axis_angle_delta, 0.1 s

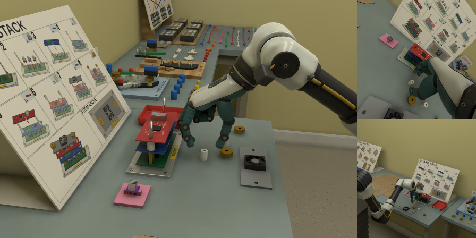R 553 -279 44, 2 0 -100, 99 -15 2, 41, tips 15 19 124, 24 75 125, 6 75 125, -10 41 62, -22 40 56. Base. Camera 613 376 372, -1 -92 -40, -100 -1 3

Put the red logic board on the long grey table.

position: 0.3 -0.1 3.6; rotation: 0.19 0.76 0.63 0.4; gripper: 4.2; thumb: 0.0 -0.1 0.0; index: 0.0 0.1 0.0; middle: 0.0 0.0 0.0; ring: 0.0 -0.1 0.3; little: 0.1 -0.1 0.2
base: 0.0 0.0 0.0
